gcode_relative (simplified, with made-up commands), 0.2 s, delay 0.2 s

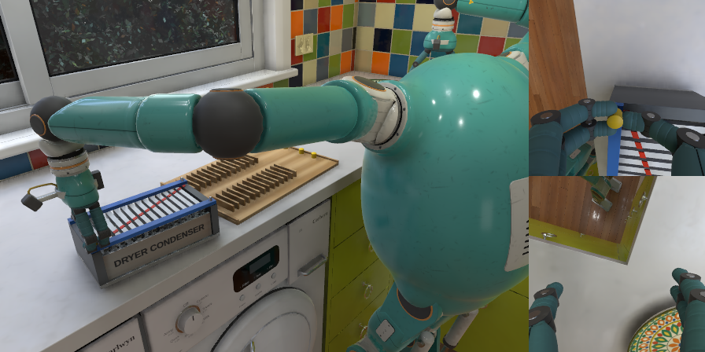R 311 -348 202, 1 1 -100, 84 54 1, 126, tips 0 -75 146, 12 74 147, -12 74 147. L 172 719 92, -8 -2 -100, 99 13 -8, 2, tips 0 12 128, 12 -8 130, -12 -7 129. Base. Camera -514 767 525, 77 -46 -45, -52 -85 -3

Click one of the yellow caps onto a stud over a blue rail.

T2 G91 G1 X0.0 Y0.0 Z0.0 A0.0 B0.0 C0.0 S0.0
